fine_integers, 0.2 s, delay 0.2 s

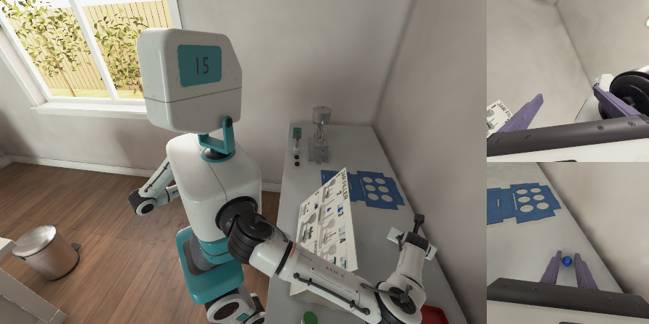R 682 -314 27, 66 26 -71, 37 -93 0, 32. L 179 189 328, 44 -46 77, -79 22 58, 128. Base. Camera -70 -517 823, 31 74 -60, 90 -43 -6
68230,-31425,2737,-27279,-5242,-11273,3227,17876,18856,32795,7205,1167,11384,12800,0,0,0

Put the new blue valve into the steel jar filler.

68232,-31427,2839,-27282,-5228,-11276,437,17873,18855,32798,7203,1165,11385,12800,0,-1,0
